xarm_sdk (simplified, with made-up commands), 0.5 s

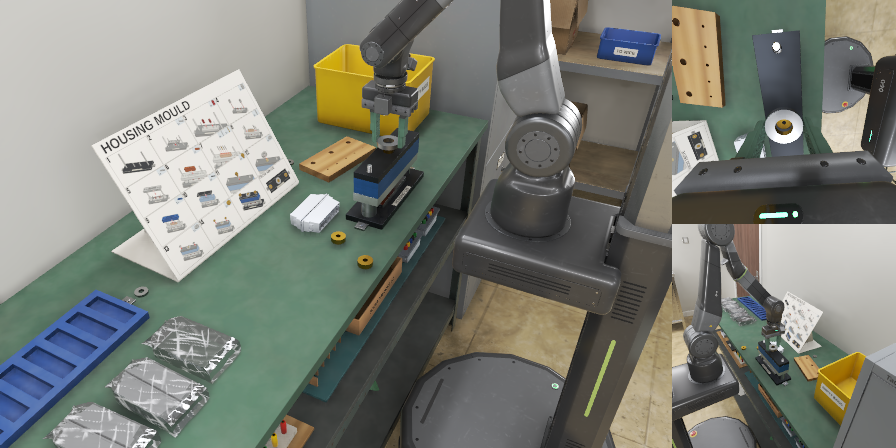R 388 -54 154, 0 0 -100, -100 1 0, 51. Base. Camera -60 1014 761, 39 -71 -59, -88 -47 -2
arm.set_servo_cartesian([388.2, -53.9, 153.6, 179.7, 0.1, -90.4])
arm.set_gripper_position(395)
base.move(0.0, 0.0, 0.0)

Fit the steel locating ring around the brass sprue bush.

arm.set_servo_cartesian([388.8, -54.2, 143.5, 180.1, 0.0, -90.4])
arm.set_gripper_position(318)
